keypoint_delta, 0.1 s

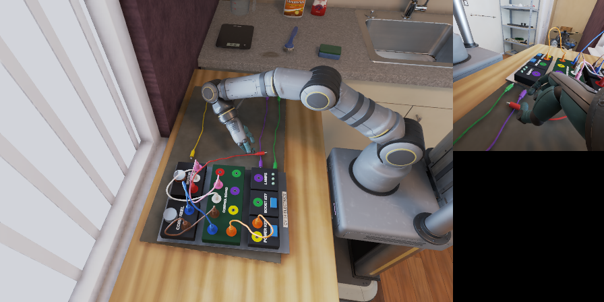R 85 670 534, 63 78 -2, -2 -1 -100, 11, tips 14 23 91, 14 56 92, 5 37 63. Base. Camera 1623, 0 79 61, 100 1 0

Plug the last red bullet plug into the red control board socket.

R502506500503498495503499504t500499500i500500500m500500500
